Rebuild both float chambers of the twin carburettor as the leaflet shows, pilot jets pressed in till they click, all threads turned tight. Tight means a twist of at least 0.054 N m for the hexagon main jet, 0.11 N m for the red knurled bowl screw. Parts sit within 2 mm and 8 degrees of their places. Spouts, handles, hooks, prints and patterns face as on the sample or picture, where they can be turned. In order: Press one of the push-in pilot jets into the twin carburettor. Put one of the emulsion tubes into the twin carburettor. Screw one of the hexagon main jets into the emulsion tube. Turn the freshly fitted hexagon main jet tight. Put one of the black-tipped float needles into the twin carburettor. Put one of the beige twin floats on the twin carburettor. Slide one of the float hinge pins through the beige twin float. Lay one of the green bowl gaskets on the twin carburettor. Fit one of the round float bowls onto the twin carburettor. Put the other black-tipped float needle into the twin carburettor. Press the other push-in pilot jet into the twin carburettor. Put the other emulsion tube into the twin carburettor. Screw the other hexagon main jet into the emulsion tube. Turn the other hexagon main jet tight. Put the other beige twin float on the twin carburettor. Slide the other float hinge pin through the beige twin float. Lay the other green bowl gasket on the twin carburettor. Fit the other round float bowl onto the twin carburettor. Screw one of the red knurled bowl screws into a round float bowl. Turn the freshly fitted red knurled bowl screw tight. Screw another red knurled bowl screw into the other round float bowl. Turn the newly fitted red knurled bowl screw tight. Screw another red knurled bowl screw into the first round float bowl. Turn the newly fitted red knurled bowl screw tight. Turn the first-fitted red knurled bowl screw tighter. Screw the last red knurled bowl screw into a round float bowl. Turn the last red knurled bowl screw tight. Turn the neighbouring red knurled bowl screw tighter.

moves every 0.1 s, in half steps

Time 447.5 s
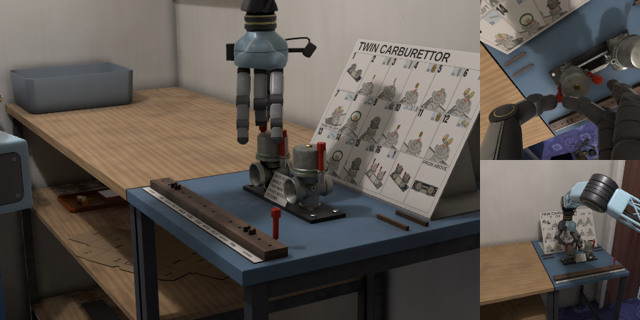C513 R514571623500600500484500401006t500484659i530594676m500513661r470596676e412461586

R498502499499534502500
hold
hold
R498500499500498500500t500516489m500475483r500499500
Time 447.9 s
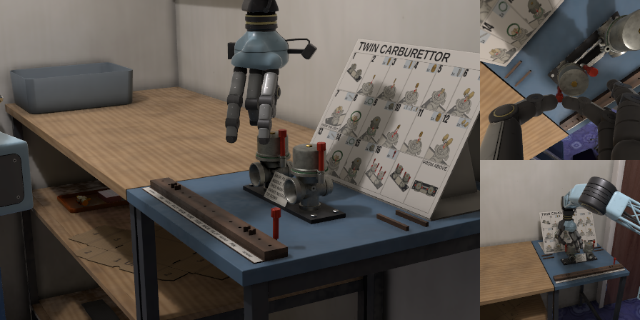C513 R514571623499600500470500405006t500484659i530594676m500513661r470596676e411463587

R498498499500490500500t500507496m500488494
R498496499500460500500t500499500m500499500r500501500
R498494499500428500500m500501500r500501500
R500494500501408498500t500499500e515470486
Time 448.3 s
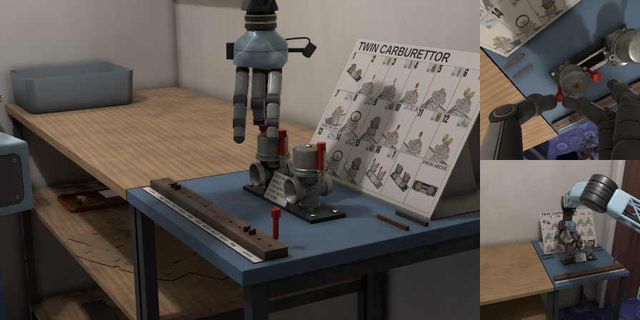C513 R514571623499600500486500401007t500483659i530594676m500513661r470596676e413460585

R502494501501404498500t500498500m500502500
R500498500500402500500t500497500i500504498m500502500r500503498
R500500500500402500500i500515493m500503500r500515491e523470480
R501500498500404500500t500499499i500522488m500502499r500517490
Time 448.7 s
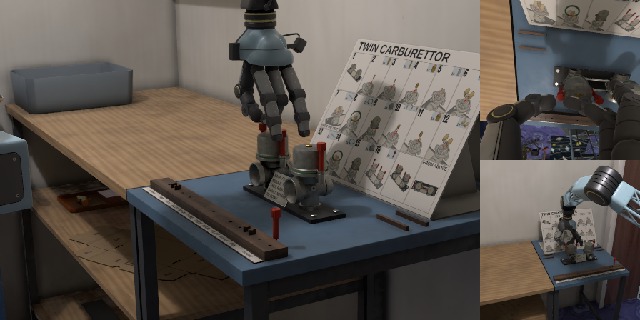C513 R514570624499600500558501418011t500481659i530599674m500516661r470600674e417453582

R500500500500404500500i500519488r500516490
R500498500500404500500i500515489r500514490e524470478
R503498499501404498500i500510492r500512491
R497500501500402500500
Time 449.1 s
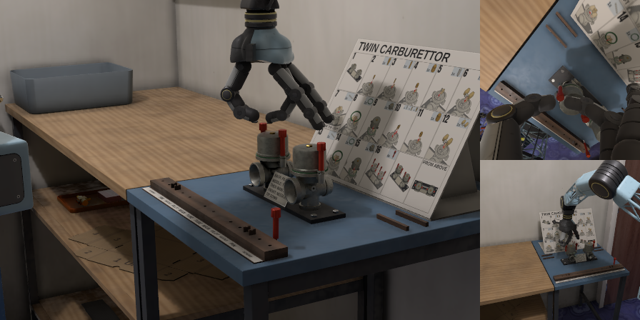C513 R514571624499600500596501472013t500481658i530621660m500517660r470620661e422448578

R500498500500400500500i500503497r500504496e529472476
R503500499500400500500
R500500500502400501500i500501499r500501499
R499500502502400501500i500501499r500503497e531476476
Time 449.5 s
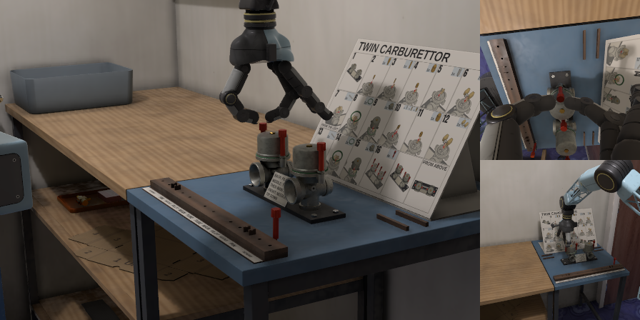C513 R514571624499600500595501532013t500481658i530624657m500517660r470620661e428442572

R501498498500400500500r500503497
R498500499500400500500r500505496
R500500500500400500500
R503498499500400500500r500505496e531482474
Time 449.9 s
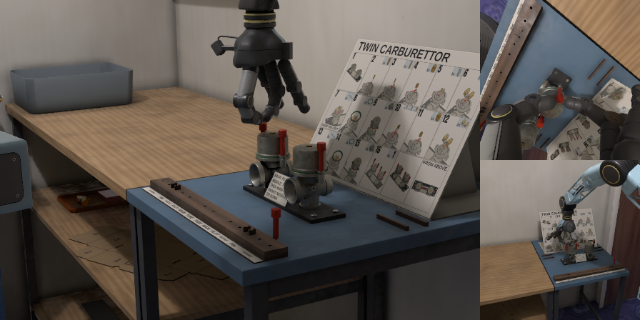C513 R514571624499600500544500590013t500481658i530624657m500517660r470622660e435438567

R500498500500398500500
R499500502500396500500
R502502501500394500500
R501508498500396500500e535490478
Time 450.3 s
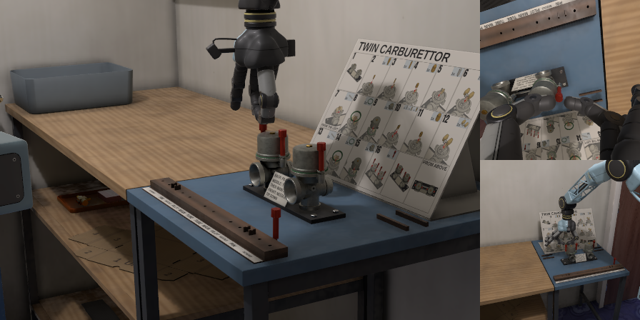C513 R514571624499600500473500596013t500481658i530624657m500517660r470625657e442435562

R500508500500424500500
R500504500500464500500
hold
hold
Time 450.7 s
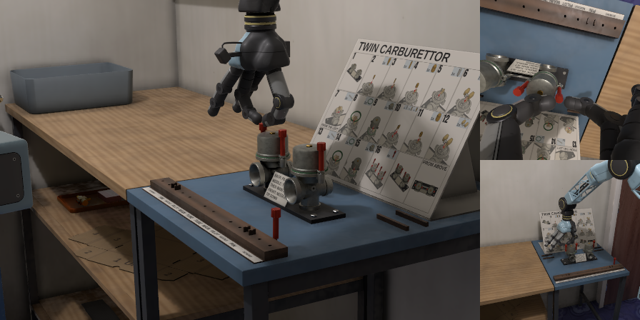C513 R514572624499600500442500581013t500481658i530624657m500517660r470625657e445434560

R498498499502504501500t500501500m500499500
R498498499502508501500t500504500m500496500
R500498500500520500500t500505500m500495500
R502500501500536500500t500499500m500495500
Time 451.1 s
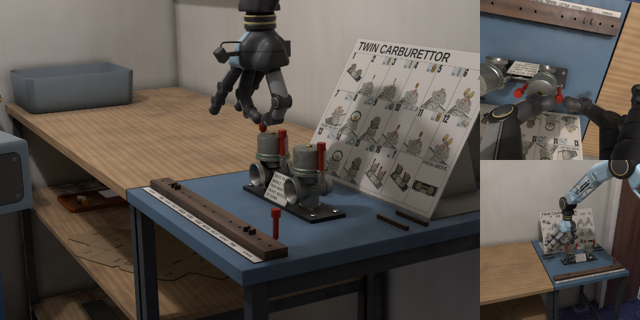C513 R514571624499600500447499585008t500482658i530624657m500514660r470625657e445434560

R499502502500564500500t500499500m500495500
R499504502500588500500t500503498i500499501m500495497r500499501e466516527
R500504500500602500500t500511494i500496504m500486491r500496504
R502506501500604500500t500517490i500493506m500477484r500493506
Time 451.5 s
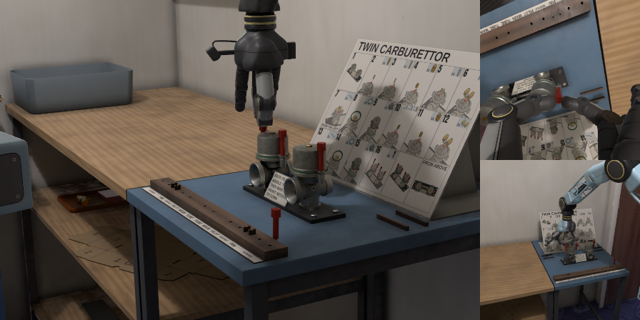C513 R514572624499600500499500600007t500482658i530624658m500512660r470624658e439436564

R502508501499604502500t500518489i500492506m500475482r500491507e464524533
R502510501499604502500t500519489i500492506m500474482r500490507
R500512500500604500500i500492506r500493505
R500512500500604500500i500492505
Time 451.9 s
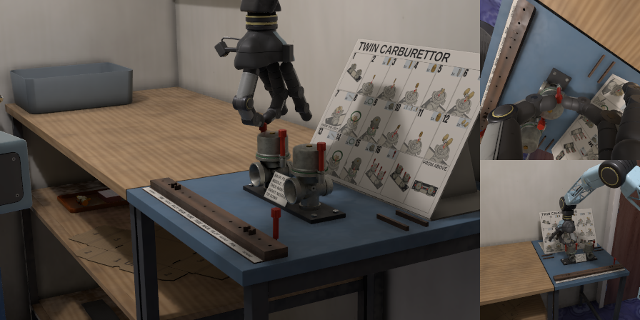C513 R514572624499600501565500576007t500482658i530614665m500512660r470608670e433440570

R500512500498602499500i500492505r500501499e465532531
R500512500497602501500i500492505e464534533
R498512499500602500500i500492505r500503498e465534531
R499512497500602500500i500492505e468532527
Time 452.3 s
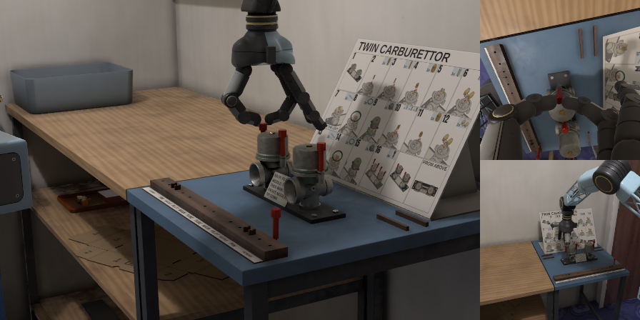C513 R515572624499600500599501516007t500483658i530604671m500513660r470604673e426445575

R499512496500600500500i500491504r500504497e471532526
R499512496499600502500e472534527
R497512495499600502500
R497512495497600501500
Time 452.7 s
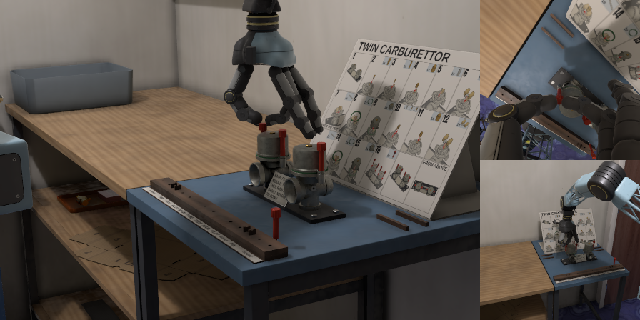C513 R515572624499600501587501450007t500483658i530595676m500513660r470602674e421451580

R497512497498598499500
R497512497498598499500e471536524
R495512496500598500500e471538524
R494512498499598502500e474540523
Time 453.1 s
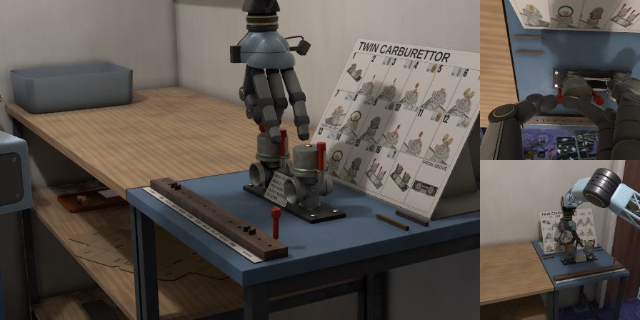C513 R515572624500600500537500407007t500483658i530595676m500514660r470602674e416457584

R494512498499596502500e477536520
R496512501497594501500e479536519
R496512501498576499500e482530515
R498512499500544500500e491520510
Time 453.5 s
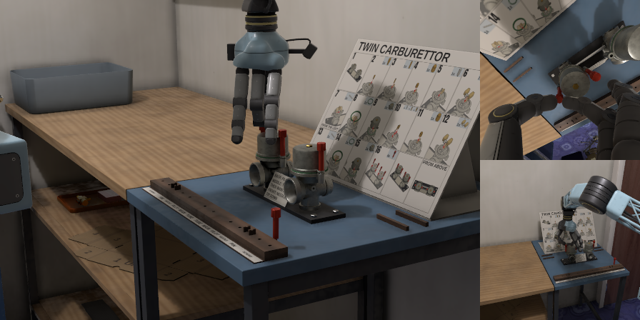C513 R515572623500600500476500403007t500483658i530595676m500514660r470602674e412463587

hold
hold
R497506501
R496500501
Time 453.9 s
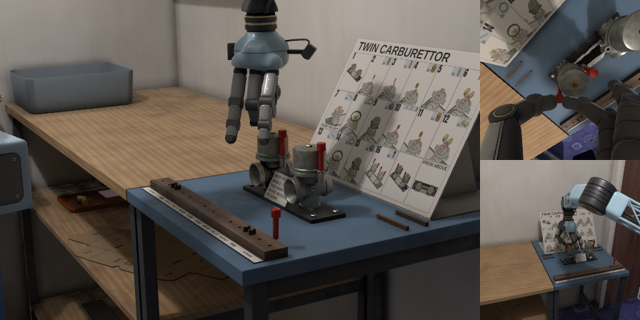C513 R515572623500600501470501405007t500483658i530595676m500513660r470602674e411463587

R496498501
hold
hold
Rt500509494m500485491r500503498
R497496501t500500499m500499500r500501500
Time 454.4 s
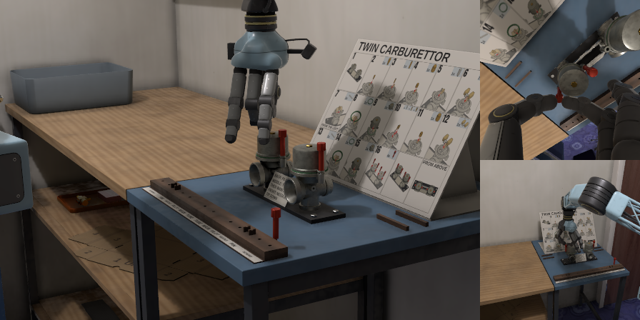C513 R515572623499600501469500405006t500483659i530595676m500513661r470601675e411463587

R497490501t500499500m500501500
R498486499500498500500t500499500
R501484498500486500500t500498500m500502499
R502486494500468500500t500497500i500511495m500504500r500509495
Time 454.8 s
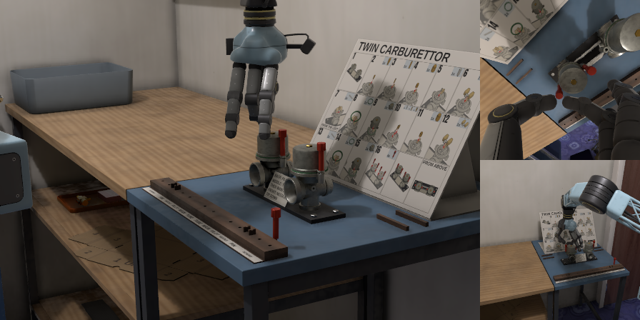C513 R514569623499600501475500403009t500482658i530595675m500514660r470602674e411461586

R505488491500442500500i500516491m500504500r500513492
R506490489500420500500i500520488m500503500r500510493e516472484
R508492488500410500500i500518488r500512491
R506496487500408500500i500514490r500511491
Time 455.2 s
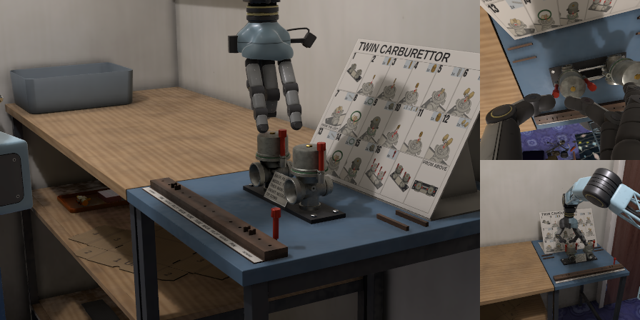C513 R515567621499600500529501404014t500480658i530618662m500518660r470617664e414456583

R506494487500408500500r500510492
R506496487501408498500i500504496e522466478
R506498489500406500500r500505496e521470480
R506498489500406500500e524470476
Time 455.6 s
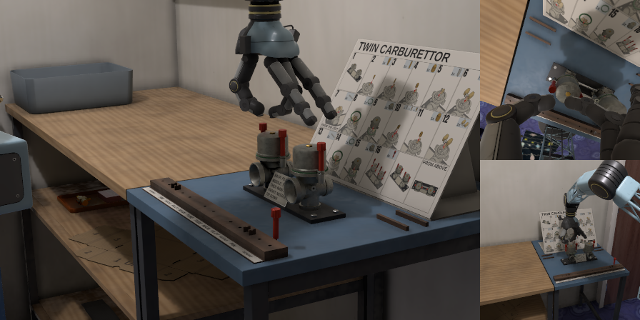C513 R516567619499600500581501441015t500480658i530624657m500518660r470623658e419448578

R509496486500406500500e529468474
R507498485500406500500e528466471
R504498487500406500500e530468472
R506500489500406500500e531470470
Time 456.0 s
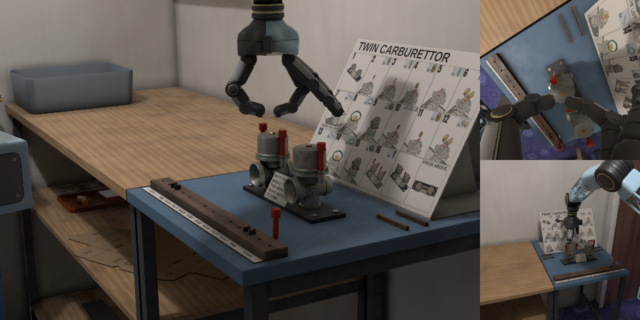C513 R517566617499600500600501503015t500480658i530624657m500518660r470625657e425442573

R508500488500406500500e533472471
R508498488500404500500e533472471
R506500487500402500500e533472469
R506500487502402501500e534474467
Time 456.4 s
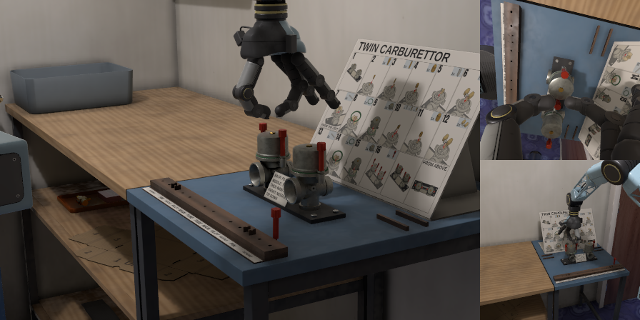C513 R519566614499600500576501565015t500480658i530624657m500518660r470625657e432436567

R506502487502402501500
R506500487500402500500
R507502485500402500500
R508502488500402500500e535480469
